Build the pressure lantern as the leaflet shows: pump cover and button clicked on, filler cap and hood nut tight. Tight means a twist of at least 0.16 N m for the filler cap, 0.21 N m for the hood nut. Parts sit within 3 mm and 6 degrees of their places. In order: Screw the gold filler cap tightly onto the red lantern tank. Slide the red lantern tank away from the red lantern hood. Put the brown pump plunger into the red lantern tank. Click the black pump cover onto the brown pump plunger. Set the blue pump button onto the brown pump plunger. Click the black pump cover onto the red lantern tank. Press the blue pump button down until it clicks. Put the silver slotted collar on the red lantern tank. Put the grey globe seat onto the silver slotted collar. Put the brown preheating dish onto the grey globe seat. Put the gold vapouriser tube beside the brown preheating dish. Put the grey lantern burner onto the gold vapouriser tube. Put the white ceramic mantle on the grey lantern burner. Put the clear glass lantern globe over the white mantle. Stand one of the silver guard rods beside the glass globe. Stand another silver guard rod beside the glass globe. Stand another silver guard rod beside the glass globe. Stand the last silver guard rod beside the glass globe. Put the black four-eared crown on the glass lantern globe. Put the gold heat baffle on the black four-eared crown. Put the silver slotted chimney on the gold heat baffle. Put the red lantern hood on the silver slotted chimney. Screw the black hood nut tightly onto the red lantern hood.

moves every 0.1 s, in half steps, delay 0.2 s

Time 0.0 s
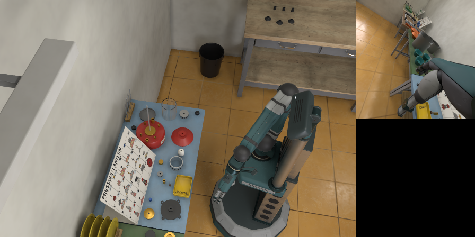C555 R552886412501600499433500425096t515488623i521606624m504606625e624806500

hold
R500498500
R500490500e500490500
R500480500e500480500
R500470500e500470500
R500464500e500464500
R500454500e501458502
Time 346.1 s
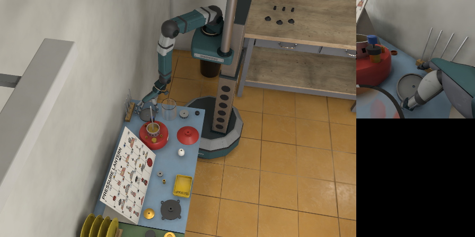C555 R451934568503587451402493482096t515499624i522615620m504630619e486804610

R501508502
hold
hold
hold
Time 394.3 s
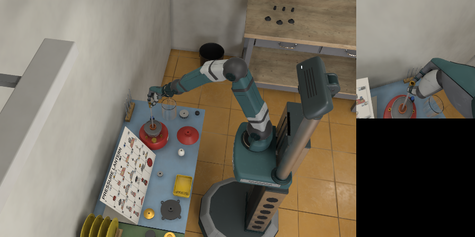C555 R461857525464591477447500585003t516534624i516559626m507545563e553750484

R500580500
R500578500
R500580500
R500580500
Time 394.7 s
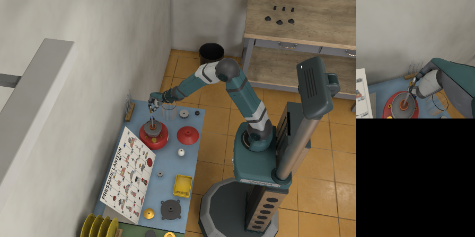C555 R461870525464591477447500585003t516534624i516558626m507545563e546755488

R500580500
R500578500
R501576502
R501574502
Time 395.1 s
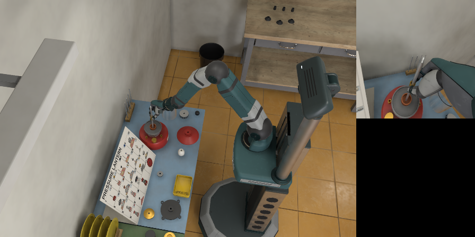C555 R461887525464591477447500585003t516534624i516558626m507545563e536764493

R500558500
R500540500
R501524502
R501516502
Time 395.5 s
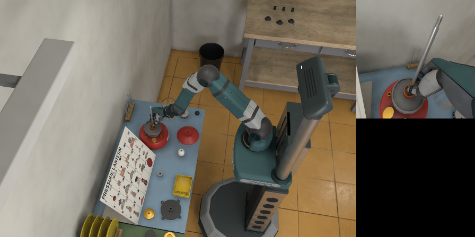C555 R461901525464591477447500585003t516534624i516558626m507545563e529774497

R500510500
hold
hold
Rt500508498i501492498
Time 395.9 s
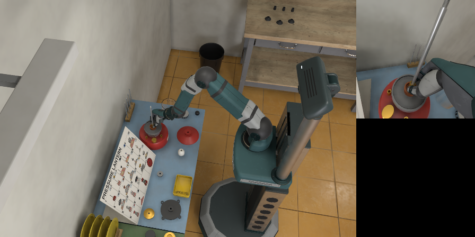C555 R461905525464591477447500585003t516534624i516558626m507545563e527777498

R500498500t500503499i500497499
Rt500499500i500501500
R503496501t500497500i499503500
R510494502t500495500i499505500
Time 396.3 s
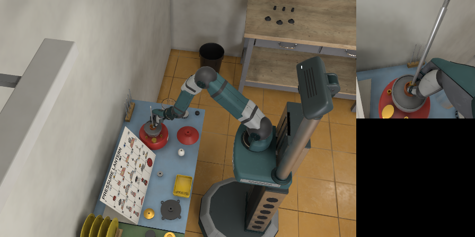C555 R461905525464591477447500585004t516533624i516559626m507545563e527777498

R523490502501502502500t500483500i500518499m500499505
R548480498503506505500t500487500i500515499m500499504
R568470489503506510500t499491500m500499508
R569474464503502510500i500503500m500499507
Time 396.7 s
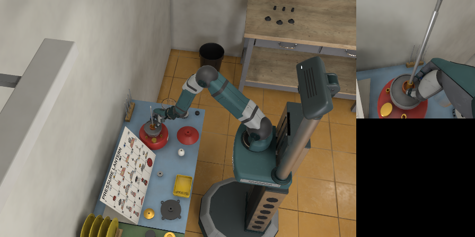C555 R464903525463590478448499585019t516523625i515570626m507544565e528776498

R556488437504494507500m500500506
R532508411502486504500
R513526395501480502500m500501502
R500540391500478500500
